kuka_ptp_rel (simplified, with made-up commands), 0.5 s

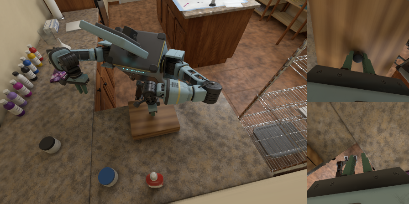R joints 143 49 -79 115 108 -105 60, 441 -221 1094, 16 0 -99, 16 -99 2, 22. L joints 138 51 -88 125 108 -96 14, 400 205 996, 0 0 -100, -88 -48 0, 27. Torso joints 360. Base. Camera 825 398 1763, -53 -23 -82, -32 95 -5

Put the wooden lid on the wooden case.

R: PTP_REL {A1 -0.05, A2 -0.14, A3 -0.06, A4 -0.22, A5 -0.09, A6 0.00, A7 -0.10}
L: PTP_REL {A1 -1.17, A2 0.11, A3 -0.56, A4 0.40, A5 -1.39, A6 0.82, A7 0.03}
L: GRIP(19.6)
